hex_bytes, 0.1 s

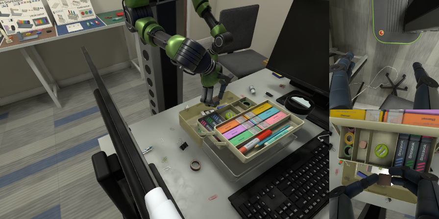R 176 432 495, 29 94 -16, -71 10 -69, 20, tips 0 -19 129, 12 17 129, -12 20 130. L 258 595 974, 1 100 -6, -58 5 81, 126, tips 0 75 145, 12 -74 147, -12 -74 147. Base. Camera 1328, -4 68 73, 100 6 0

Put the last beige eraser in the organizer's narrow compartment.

87577682B74A88F81CDE1800800800800800800800800800800800800800800800000800800800800800800800800800800800800
